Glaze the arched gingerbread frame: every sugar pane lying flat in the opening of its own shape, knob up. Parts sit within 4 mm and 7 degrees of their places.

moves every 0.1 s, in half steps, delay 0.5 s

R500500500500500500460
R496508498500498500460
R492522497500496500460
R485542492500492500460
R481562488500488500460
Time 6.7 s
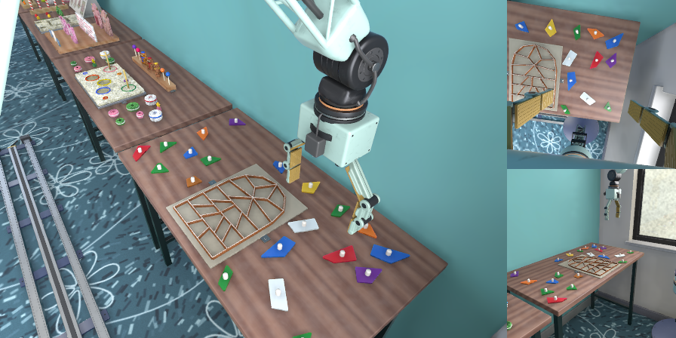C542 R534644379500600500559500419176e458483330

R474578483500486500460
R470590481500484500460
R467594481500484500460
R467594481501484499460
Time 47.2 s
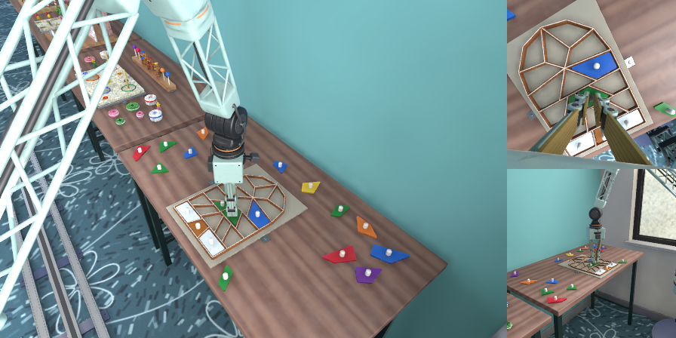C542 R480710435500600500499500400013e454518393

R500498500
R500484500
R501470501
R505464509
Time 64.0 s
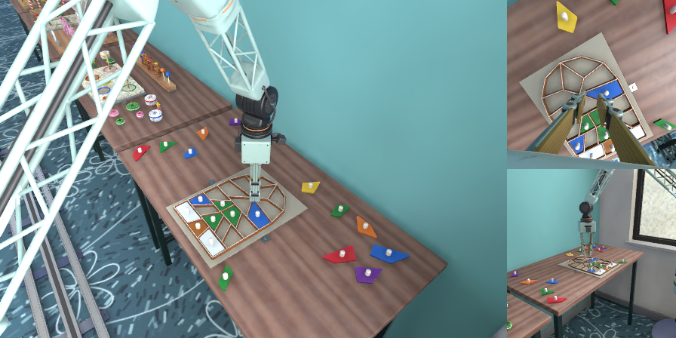C542 R501701447498600499497499400029e461520390

R601512547
R593516543
R579520540
R556518530
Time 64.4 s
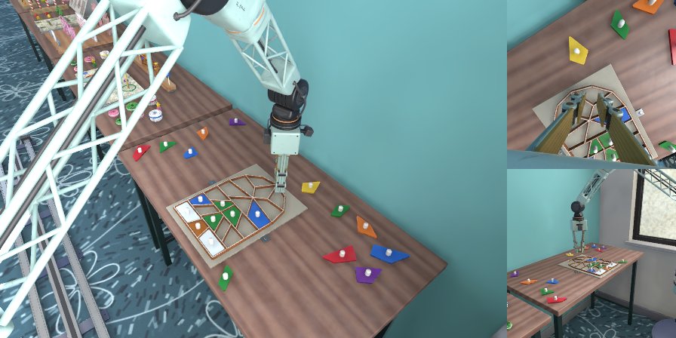C542 R522701457498600499497499400029e472531393

R539518519
R519510510
hold
hold
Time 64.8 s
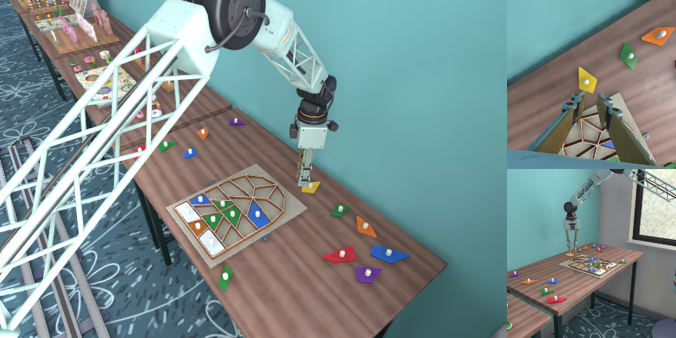C542 R542703466498600498497498400029e482545396

hold
R500516500
R499528499
R499534499
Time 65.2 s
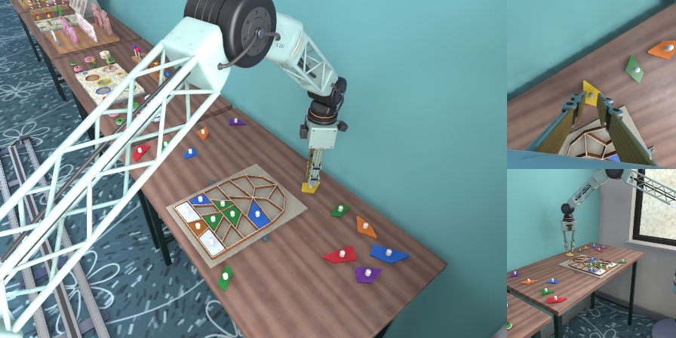C542 R550706470499600499497499400029e487553398

R500524500
R500514500
hold
hold
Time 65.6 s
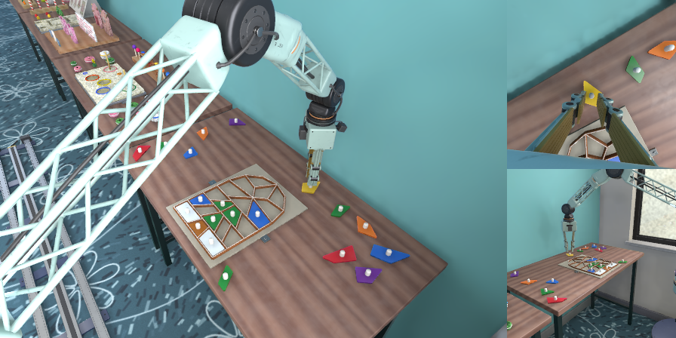C542 R549708470500600500497500400030e487553398

R500498500500498500482
hold
R500500500500500500500
hold
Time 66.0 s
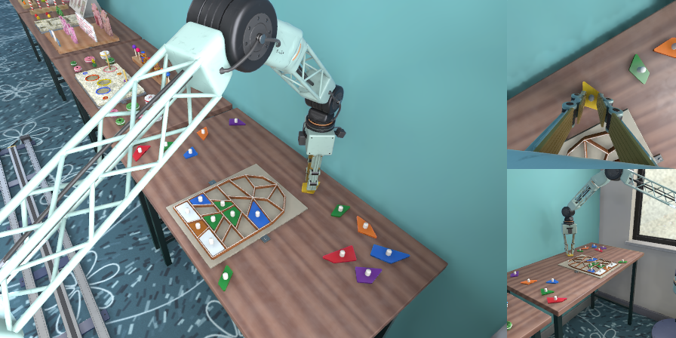C542 R549712470500600500497500400029e488556399

hold
hold
R500498500
R500484500
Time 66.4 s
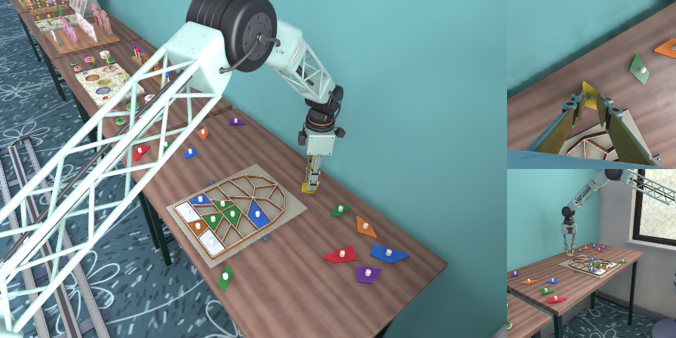C542 R549712469500600500498500400024e488556399

R500470500
R492458500
R479456497
R455460492500498500500
R434468487
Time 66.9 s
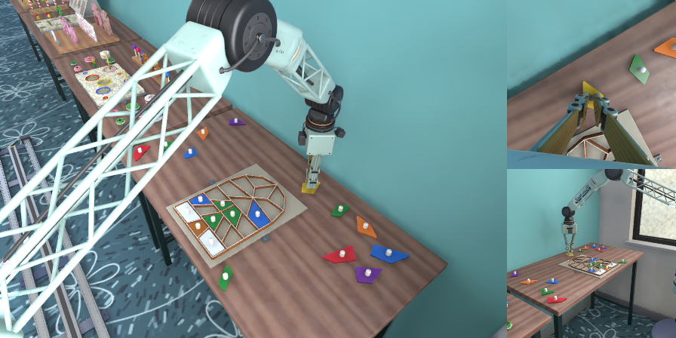C542 R549712469500600500498500400013e488556399

R416482484499496501500
R403492482499496501500
R396502480
R398504482499496501500
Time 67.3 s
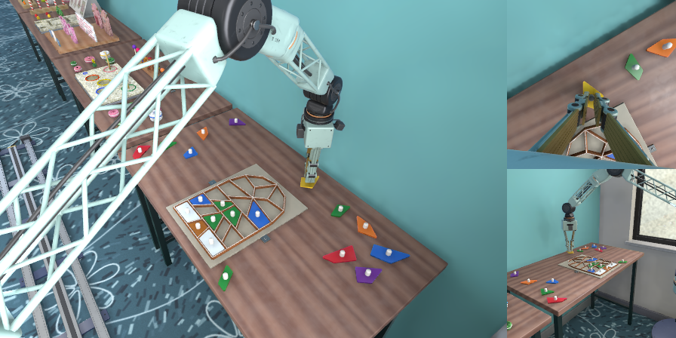C542 R546704469500600500498500400013e485550397

R407506484
R420508486
R441508488498498504500
R462506494
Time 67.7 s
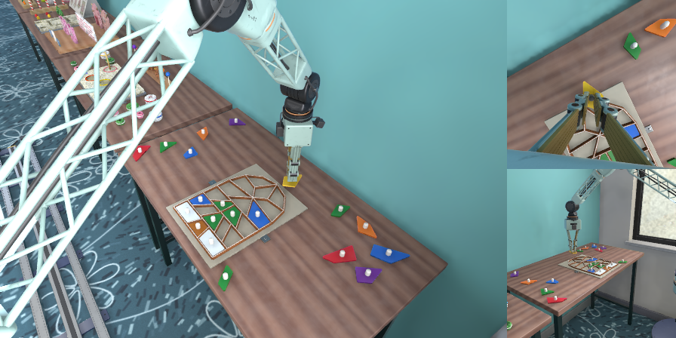C542 R528701466501600501500501400013e476538396

R483504496
hold
hold
hold
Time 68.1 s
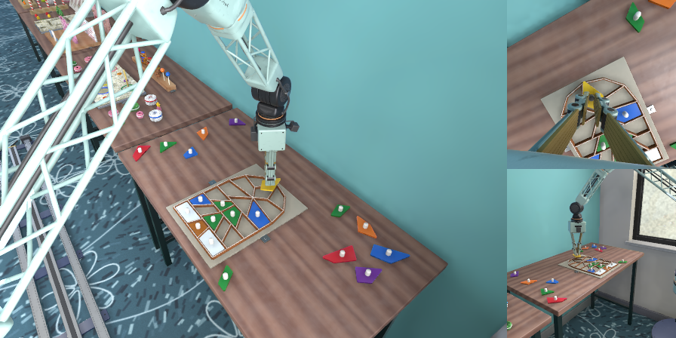C542 R512702463502600501502501400013e465530396

R500518500499500501500
R500532500
R501538501
R501526501
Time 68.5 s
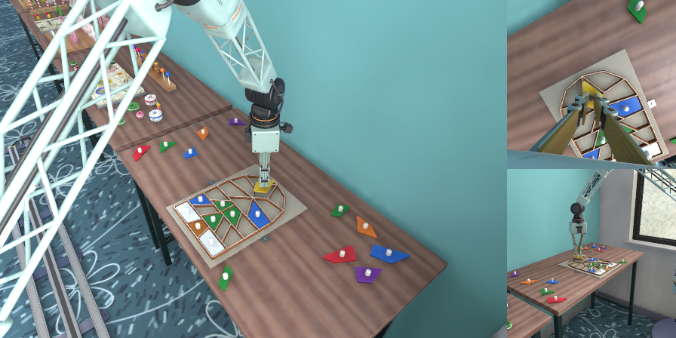C542 R506703462501600501503501400013e463529397

R500518500
R500516500500500500516
hold
R500502500
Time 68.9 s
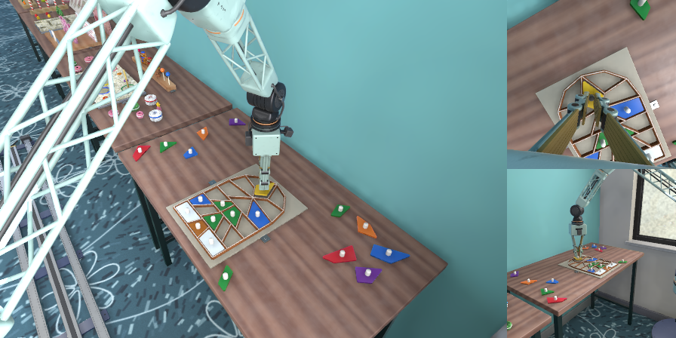C542 R506706462500600500503500400013e465531398

hold
R500496500
R500484500
R501470499
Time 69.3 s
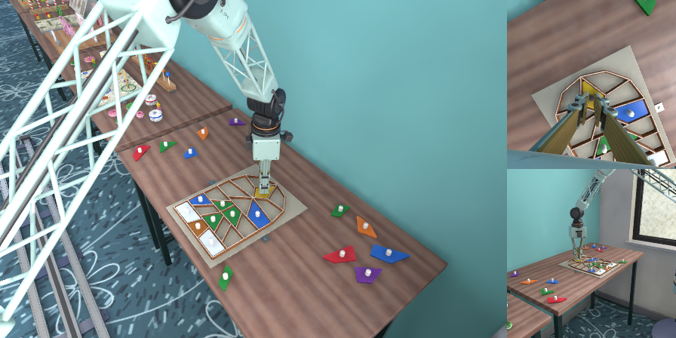C542 R507711462500600500503500400015e466535400

R509464498
R522470494500502500500
R545478487500504500500
R565484479500504500500
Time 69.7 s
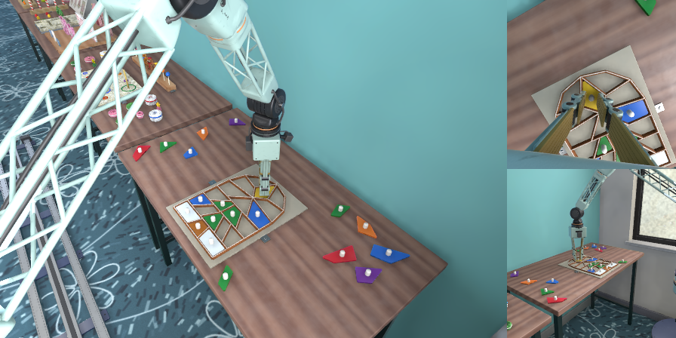C542 R507711462500600500503500400029e466535400

R585492472500506500500
R597496470500508500500
R602498467500510500500
R604500469500508500500
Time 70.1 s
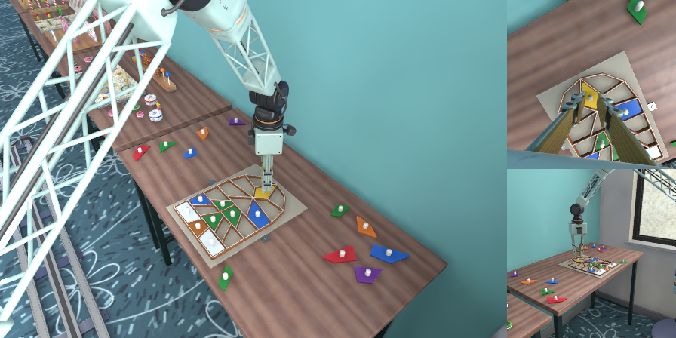C542 R510704461500600500502500400029e465531397

R604504466500508497500
R605506467500508497500
R604506466500508497500
R602510467500508497500
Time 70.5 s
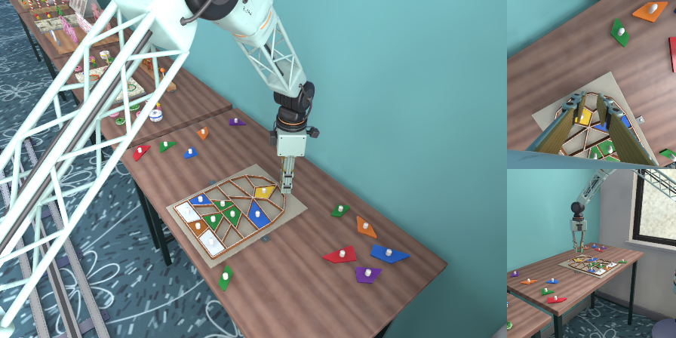C542 R527702455499600500497500400029e474532392

R592512471500508497500
R579512475500508497500
R559514482
R537512488
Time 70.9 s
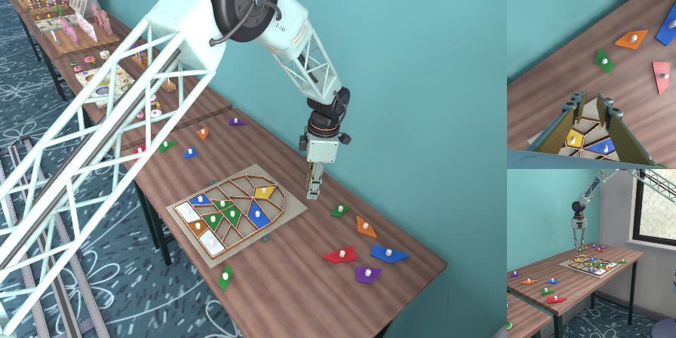C542 R546702449499600500492500400029e487538386

R516508497500502494500
hold
hold
R500498500
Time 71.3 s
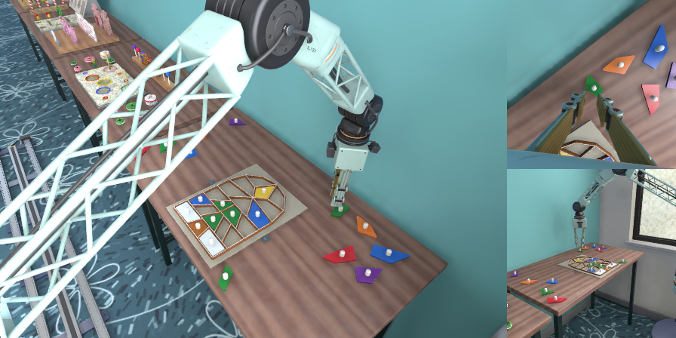C542 R567705442498600500485500401029e498546382

R500502500
R501514499
R501528499
R503532500
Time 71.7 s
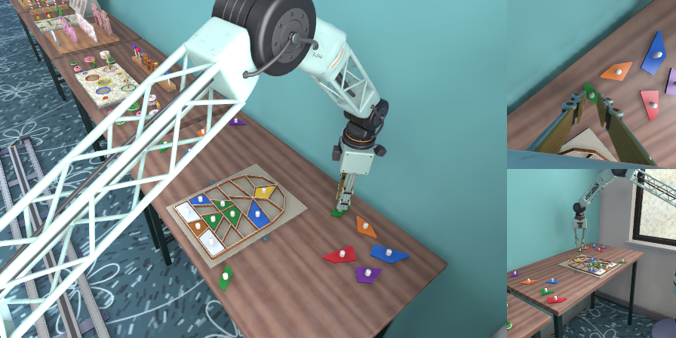C542 R570706441500600500485500401029e501549381

R500524500500500500483
R500514500
hold
hold
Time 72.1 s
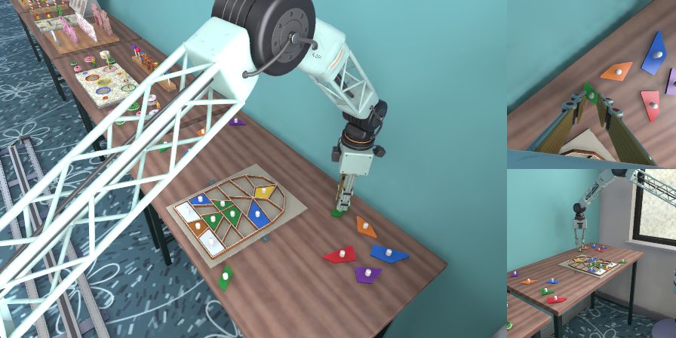C542 R571708441500600500485500401029e500549381

R500498500500500500497
hold
R500496500
R500482500
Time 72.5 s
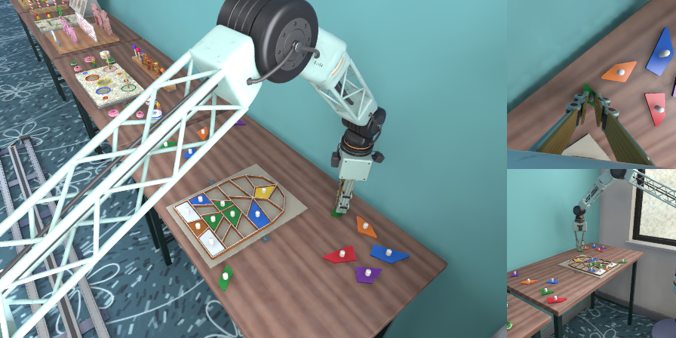C542 R571712441500600500485500401014e502552382

R497464500500498500500
R489450499500494500500
R476448500500488500500
R455452500500474500500
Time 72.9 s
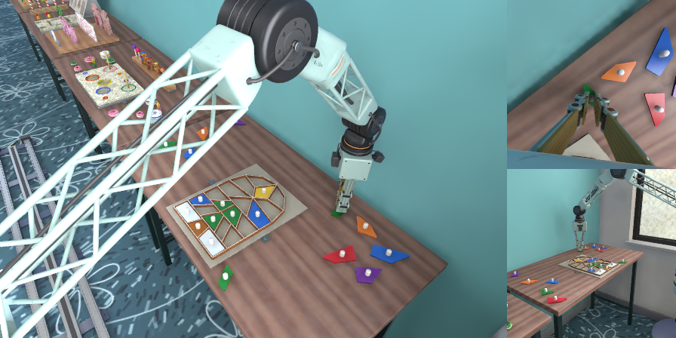C542 R571712441500600500485500401013e502552382

R432464499499460501500
R409478501499446501500
R397490502499438501500
R390496500499434501500
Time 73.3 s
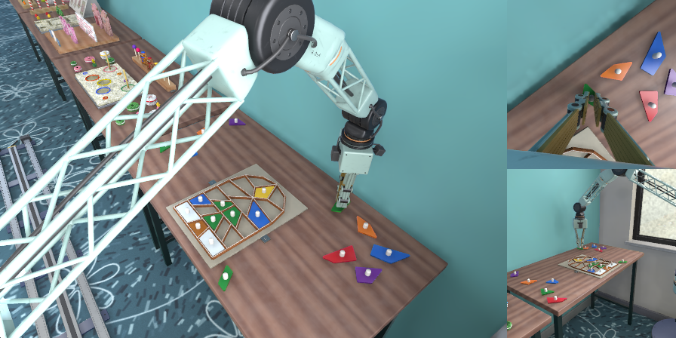C542 R569705441500600500488500401013e500547381

R390498500497432503500
R391498498497434503500
R391500498497434503500
R390500500498432504500
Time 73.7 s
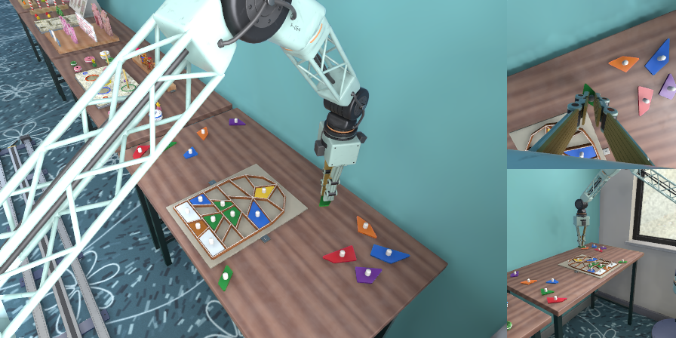C542 R554698441501600501519501402013e491536380

R390500500498432504500
R392500500498434504500
R391500498497434503500
R392500500497434503500
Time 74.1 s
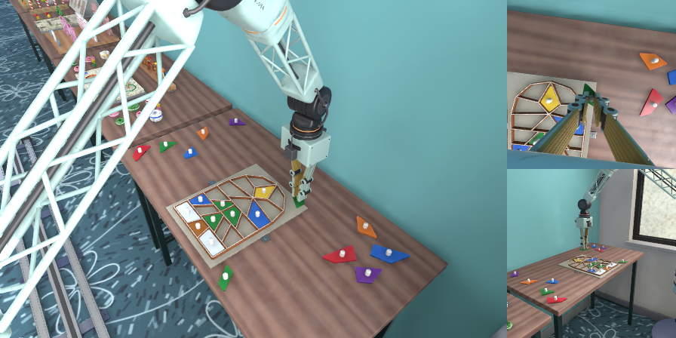C542 R532698441502600501562499422013e479526382

R390500500498434504500
R390502500498434504500
R392504500498434504500
R391508501498434504500
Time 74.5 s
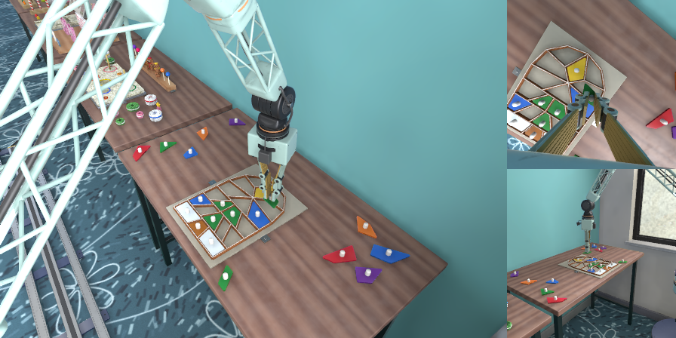C542 R509698441502600501592499460013e467519385

R392512500498436504500
R402514499500442503500
R416514500500448503500
R439516501498462504500
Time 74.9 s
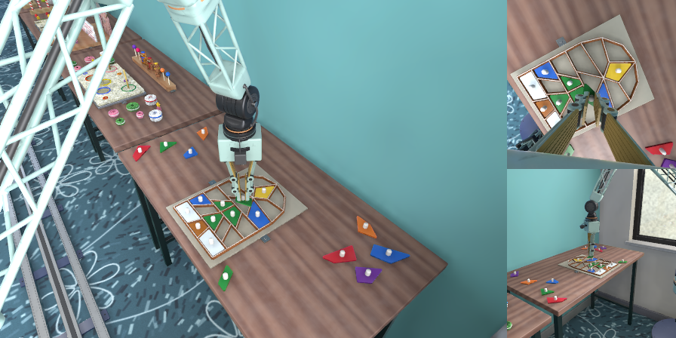C542 R486698441502600500600498508013e454513388

R460514501498476504500
R482510500500488503500
hold
hold
